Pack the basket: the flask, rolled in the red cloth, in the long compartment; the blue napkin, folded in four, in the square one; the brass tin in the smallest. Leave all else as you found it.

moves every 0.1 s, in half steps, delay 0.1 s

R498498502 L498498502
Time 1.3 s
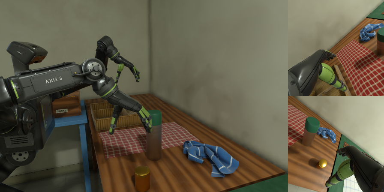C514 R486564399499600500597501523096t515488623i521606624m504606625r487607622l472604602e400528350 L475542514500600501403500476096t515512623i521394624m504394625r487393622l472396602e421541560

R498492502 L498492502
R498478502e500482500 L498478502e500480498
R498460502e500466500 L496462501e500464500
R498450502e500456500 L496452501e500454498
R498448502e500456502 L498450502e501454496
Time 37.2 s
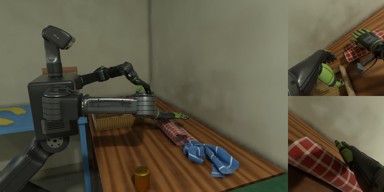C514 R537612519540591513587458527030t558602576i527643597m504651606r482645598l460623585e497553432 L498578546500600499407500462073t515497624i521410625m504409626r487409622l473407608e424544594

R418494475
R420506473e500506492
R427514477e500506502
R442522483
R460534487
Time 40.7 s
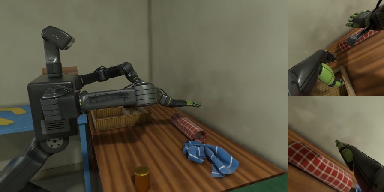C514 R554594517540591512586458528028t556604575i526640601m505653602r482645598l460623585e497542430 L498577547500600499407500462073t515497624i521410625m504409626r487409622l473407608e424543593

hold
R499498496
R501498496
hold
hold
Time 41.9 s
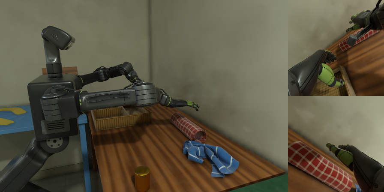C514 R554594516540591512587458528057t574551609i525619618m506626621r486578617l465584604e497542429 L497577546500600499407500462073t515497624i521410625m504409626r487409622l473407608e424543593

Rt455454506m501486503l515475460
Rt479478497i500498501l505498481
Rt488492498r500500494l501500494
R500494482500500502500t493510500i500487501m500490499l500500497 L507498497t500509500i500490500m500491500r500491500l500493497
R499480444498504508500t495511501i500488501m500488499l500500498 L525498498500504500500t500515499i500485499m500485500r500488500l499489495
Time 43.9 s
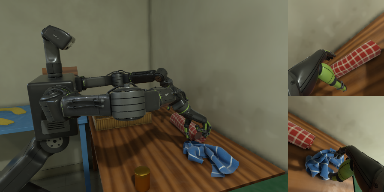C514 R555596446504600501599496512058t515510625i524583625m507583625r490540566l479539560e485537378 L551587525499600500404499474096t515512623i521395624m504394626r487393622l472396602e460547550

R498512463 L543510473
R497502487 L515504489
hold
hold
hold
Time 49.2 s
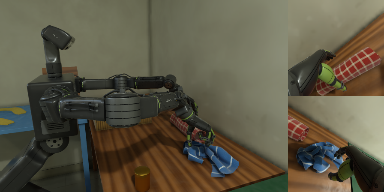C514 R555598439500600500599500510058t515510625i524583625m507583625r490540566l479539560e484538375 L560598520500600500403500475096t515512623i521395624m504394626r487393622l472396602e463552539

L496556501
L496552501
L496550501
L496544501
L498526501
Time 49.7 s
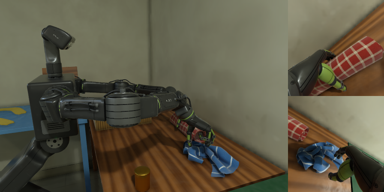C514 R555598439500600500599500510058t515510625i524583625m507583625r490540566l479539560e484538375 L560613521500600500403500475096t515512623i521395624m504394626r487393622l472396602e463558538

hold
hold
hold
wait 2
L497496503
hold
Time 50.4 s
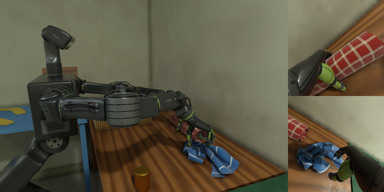C514 R555598439500600500599500510058t515510625i524583625m507583625r490540566l479539560e484538375 L560616521500600500403500475096t515512623i521395624m504394626r487393622l472396602e462560537

hold
L496498501
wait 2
Lt500496501i500503501m500502500r500502500l500502501
Lt500491501i500509501m500504499r500505500l501503502
Lm500504500
Lt500494500i500506500m500505500r500505500
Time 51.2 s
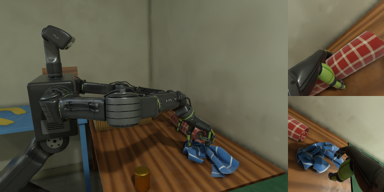C514 R555598439500600500599500510058t515510625i524583625m507583625r490540566l479539560e484538375 L560616521500600500403500475091t515505624i521402625m504397625r487397622l472398603e462560537

Lt500494500i500505500m500505500r500505500l500502501
Lt500494500i500506500m500505500r500505500l500502501
Lt500494500i500505500m500505500r500505500l500502501
Lt500493500i500505500m500505500r500505500
Lt500493500i500506500m500505500r500505500
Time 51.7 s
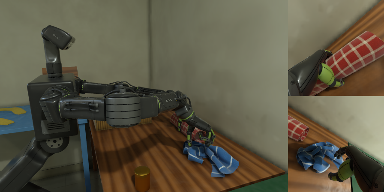C514 R555598439500600500599500510058t515510625i524583625m507583625r490540566l479539560e484538375 L560616521500600500403500475072t515495624i521411625m504406625r487405622l472401605e462560537

Lt500494500i500506500m500505500r500505500l500501501
Lt500495500i500505500m500505500r500505500l500498499
Lt500495500i500505500m500505500r500505500
Li500505500m500505500r500505500
Lt500500501i500501500m500505500r500505500
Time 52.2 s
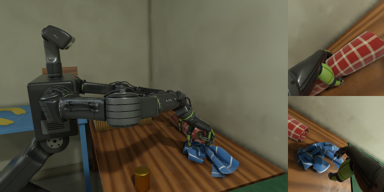C514 R555598439500600500599500510058t515510625i524583625m507583625r490540566l479539560e484538375 L560616521500600500403500475062t515491624i521415625m504413625r487413622l473400605e462560537

Lm500505500r500505500
Lm500505500r500505500
Lt500502500m500505500r500505500
Lt500502499m500505500r500505500
Lt500502500m500505500r500505500
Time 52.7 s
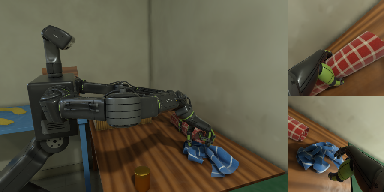C514 R555598439500600500599500510058t515510625i524583625m507583625r490540566l479539560e484538375 L560616521500600500403500475063t515495625i521415625m504418626r487417622l473400605e462560537

Lt500501500m500505500r500505500
Lm500506500r500505500
Lr500505500
Lt500499500m500506499r500505500
Lm500507499r500506499
hold
Lt499493501i500503500m500503499r500504499l500501500
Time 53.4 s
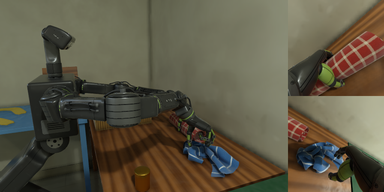C514 R555598439500600500599500510058t515510625i524583625m507583625r490540566l479539560e484538375 L560616521500600500403500475066t516500624i521416625m504424626r487423622l472400605e462560537

L496494501t500475500i500512500m501506498
L495480503t501459496i500519498m501511497r501505499l500503501
L495462505t502454492i500520497m501515496l500503501
L490444508t502456491i500521496r501506499l500504502
L483428510i499522496m500517495l499504501
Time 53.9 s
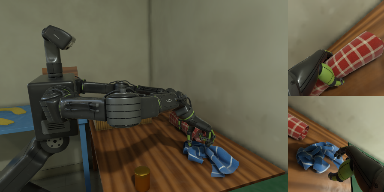C514 R555598439500600500599500510058t515510625i524583625m507583625r490540566l479539560e484538375 L559612521500600500403500474058t517493624i521419625m504422626r487420622l473408608e462559539

L477418519t501457491m500518495l499503501
L472412524i500523496l500503501e489460547
L467412529t500458490l500503501e486454550
L464414533i500524495m501519495l500502500e480458551
L456426541t500457490e474466558
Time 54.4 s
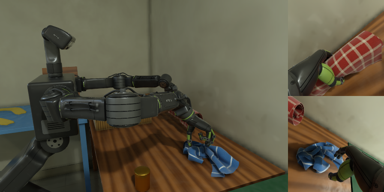C514 R555598439500600500599500510058t515510625i524583625m507583625r490540566l479539560e483538375 L552590528500600500403500474057t518492624i521419625m503422626r487420622l472414610e458548555

L446438549500500500500i500525495
L435456561500498500500i500525496l500501500
L424472571
L419482576500498502500m501520495
L416486579500496502500l500501500e433500577
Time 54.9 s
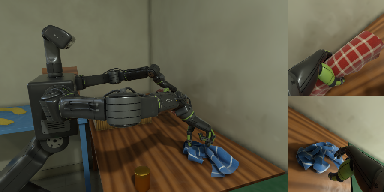C514 R555598439500600500599500510058t515510625i524583625m507583625r490540566l479539560e483538375 L534581544500600500404500473057t518492624i520418625m503422626r487420622l472415610e444545577

L416488579500496500500e423498575
L414490579l500501500e418504569
L416490577500498502500l500501500e416504561
L416490579500496502500e416502552
L416490579l500501500e409500547
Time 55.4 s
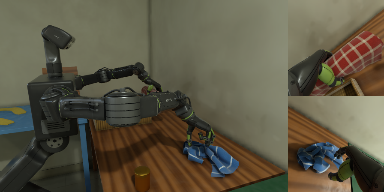C514 R555598439500600500599500510058t515510625i524583625m507583625r490540566l479539560e483538375 L511580565500600500405500470057t518492624i520419625m503422627r487420622l472416609e421546595

R498496500500500500500 L416488577500496500500
L417494575l500501500
L421490576500498500500
L426506573500498502500l500502500
L433520569500498502500
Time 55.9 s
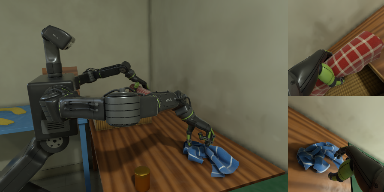C514 R554598440500600500599500510058t515510625i524583625m507583625r490540566l479539560e484538375 L489580586500600500405500467057t518492624i520419625m503422627r487420622l473416609e394547603

L444538565
L456548558l500502500
L474532533
L491506510l500502500
Ll500503500
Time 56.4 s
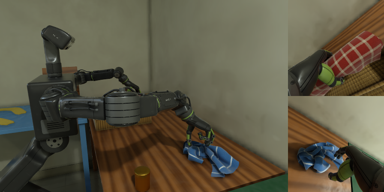C514 R554598440500600500599500510058t515510625i524583625m507583625r490540566l479539560e484539375 L479590598500600499406500467057t519492624i520419625m503422627r487420622l472417609e381549604

hold
R499498498
Ll500504501
L499492496
L499492494
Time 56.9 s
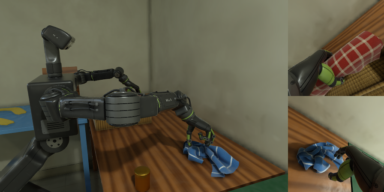C514 R555598440500600500599500510058t515510625i524583625m507583625r490540566l479539560e484539375 L479590598500600500406500467056t519492624i520419625m503423627r487421622l472418609e381549604

Ll500502500
Lt500456490
hold
Ll500503500
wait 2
Ll500504500
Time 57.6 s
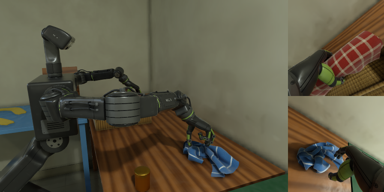C514 R555598440500600500599500510058t515510625i524583625m507583625r490540566l479539560e484539375 L479589597500600500406500467056t520492624i520419625m503423627r487421622l472418609e381549604

hold
hold
Ll500504501
hold
hold
Ll501503500
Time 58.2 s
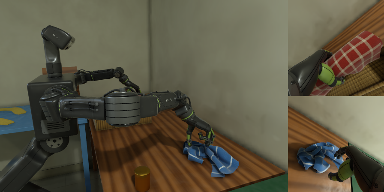C514 R555598440500600500599500510058t515510625i524583625m507583625r490540566l479539560e484539375 L479589597500600500406500467056t520492624i520419625m503423627r487421622l472418609e381549604

hold
hold
hold
hold
hold
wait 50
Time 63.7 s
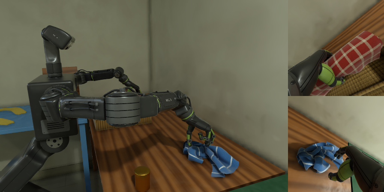C514 R555598440500600500599500510058t515510625i524583625m507583625r490540566l479539560e484539375 L479589597500600500406500467056t521492624i520419625m503423627r487421622l473418609e381549604

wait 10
L494518492500502498500
L489542485500504498500
L485552484500504500500
L487548487500504500500
L490544489500504500500
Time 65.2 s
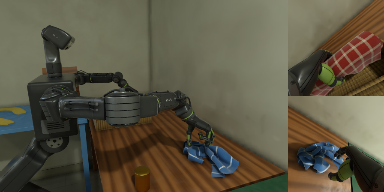C514 R555598440500600500599500510058t515510625i524583625m507583625r490540566l479539560e484539375 L477599595500600500405500469056t521492624i520419625m503423627r487421622l472418609e379551604

L492538492
L491534494500502500500
L491534494
L493532496
L493528496
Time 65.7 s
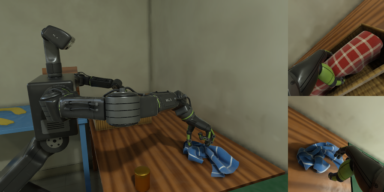C514 R555598440500600500599500510058t515510625i524583625m507583625r490540566l479539560e484539375 L475611593500600500404500471056t521492624i520419625m503423627r487421622l472418609e378553603

L497514497
L499500498
hold
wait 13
L499498498t498461492i500522496m501516495r500504499l500502501
Lt496479499i500508500m501503498r500496500l500496500
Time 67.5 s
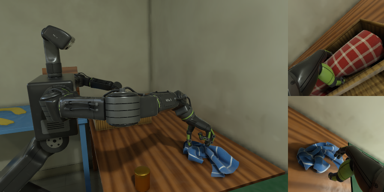C514 R555598440500600500599500510058t515510625i524583625m507583625r490540566l479539560e484539375 L475615593500600500404500471056t521492624i520419625m503423627r487421622l472418609e377553603

Lt495501501i501492501m501488499r500487500l500488498
Lt495509501i501488501m501484499r500485500l500487497
Lt496511500i501489500m500485499r500488499
Lm500492499r500495500
Lt500502499i500498499m500498499
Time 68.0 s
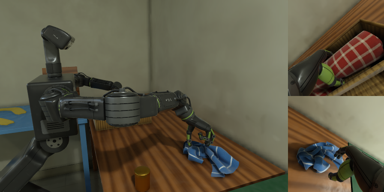C514 R554598439500600500599500510058t515510625i524583625m507583625r490540566l479539560e484538375 L475615593500600500404500471077t515499625i521407626m504407626r487406622l472405607e378553603

Li500501500m500501500r500501500
Li500501500
hold
L498478500
L498442500
L498416500
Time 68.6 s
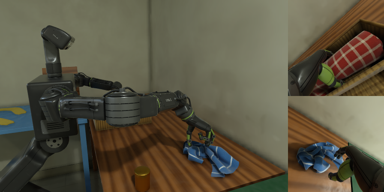C514 R555598440500600500599500510058t515510625i524583625m507583625r490540566l479539560e484539375 L475614593500600500404500471080t515501624i521406626m504406625r487405621l472404606e377553603

L497410497
Re500502500 L500414492e506480501
L506420483
L515426469
L523436452
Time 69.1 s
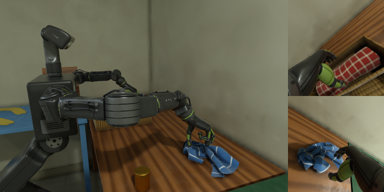C514 R555598440500600500600500510058t515510625i524583625m507583625r490540566l479539560e484539375 L476589591500600500404500471081t515501624i521406626m504406625r487405621l472404606e380548604

L531444435
L538452423500498500500
L542456415
L545456414e592480484
L545456414e591474478
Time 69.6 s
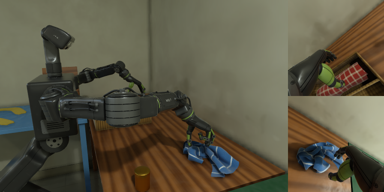C514 R555598439500600500600500510058t515510625i524583625m507583625r490540566l479539560e484539375 L486576572500600500404500471081t515501624i521406626m504406625r487405621l472404606e401545602

L542456415500498500500e591470470
Re501492504 L530468433
L514482468
hold
hold
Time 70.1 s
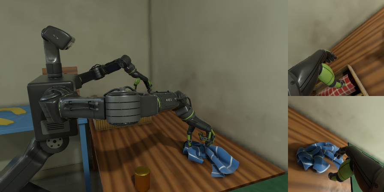C514 R555598439500600500599500510058t515510625i524583625m507583625r490540566l479539560e484537376 L495568556500600500405500469081t515501624i521406626m504406625r487405621l472404606e415540597

hold
hold
hold
L498500500
L498500501
hold
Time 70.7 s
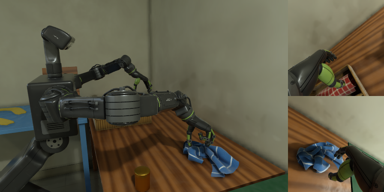C514 R555598439500600500599500510058t515510625i524583625m507583625r490540566l479539560e484538376 L495568557500600500405500470081t515501624i521406626m504406625r487405621l472404606e415541597

hold
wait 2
Lt500503500i501497500m500498500r500507500l500502501
Lt500507500i502492499m501494500r501533491l502518504
Lt500509499i502490499m502491500r502551468l506546494
Lt500508499i502492499m502491500r502541452l507554467
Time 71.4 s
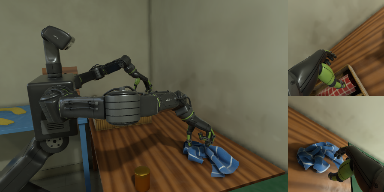C514 R555598439500600500599500510058t515510625i524583625m507583625r490540566l479539560e484538376 L495568557500600500405500470091t515506624i523400625m505401625r488430617l474417610e415541597

Lr502519461l504533451
Lr501504481l501509465
Lm500499500l499497486
Lr500500498l501500498
R500514500 Lr500499495l500500497
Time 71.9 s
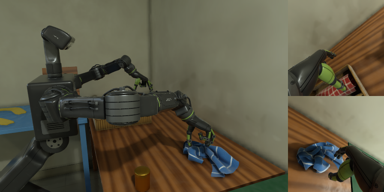C514 R555598439500600500599500510058t515510625i524583625m507583625r490540566l479539560e484538376 L495568557500600500405500470096t515513623i524394624m506394625r490461570l479461562e415541597

R500542500
R502560500 Lr500500498l500500498
R502560500 Lr500500499
R500554500
R498548500
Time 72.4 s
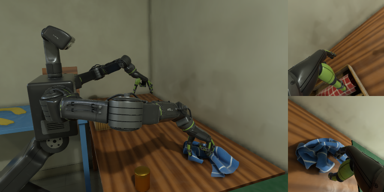C514 R555611439500600500599500510058t515510625i524583625m507583625r490540566l479539560e485542377 L495568557500600500405500470096t515513623i524394624m506394625r490460566l479461560e415541597

R498532500
R498512500 L498498500
hold
R498498500
hold
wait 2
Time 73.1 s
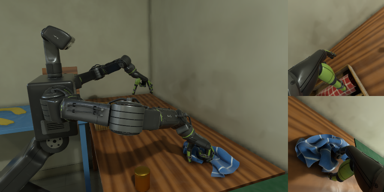C514 R555617439500600500599500510058t515510625i524583625m507583625r490540566l479539560e486546378 L495568557500600500405500470096t515513623i524394624m506394625r490460566l479461560e415541597

R500498502
hold
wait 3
Rt500511500i500488500m500488500
hold
Rt500511500i500488500m500487500
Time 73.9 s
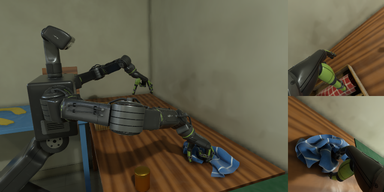C514 R556617440500600500599500510041t515518625i524574626m507574626r490540566l479539560e486546378 L495568557500600500405500470096t515513623i524394624m506394625r490460566l479461560e415541597

Rt500510500m500494500
Rt500503500i500495500m500495500
Rt500504500
Rt500505499i500496499m500496499r500500499
Rt500511497i499494498m500494498r500500497l500500498
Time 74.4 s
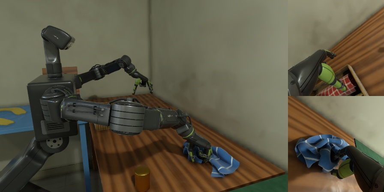C514 R556617440500600500599500510026t515526625i524566626m507566626r490540566l479539560e486546378 L495568557500600500405500470096t515513623i524394624m506394625r490460566l479461560e415541597

Rt501513496i499493498m499493497l500500497
Rt500507498i499496500m499496499r500500497
Rt500501500m500499500r500500497l501500497
Rm500500501r500500497
Rt500500501i500499500m500498500r500500497l500500498
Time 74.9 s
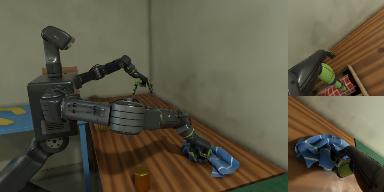C514 R556617440500600500599500510008t516537622i523560624m506560624r490540562l479539556e486546378 L495568557500600500405500470096t515513623i524394624m506394625r490460566l479461560e415541597

Rt500501500i500498500r500500497l500500498
Rt500502500m500498500l500500498
Rt500503500i500498500m500498500r500501498l500501498
hold
Ri500498500m500498500r499501499l500501499
Rt500503499i500497499m500497499r499501499l500501499
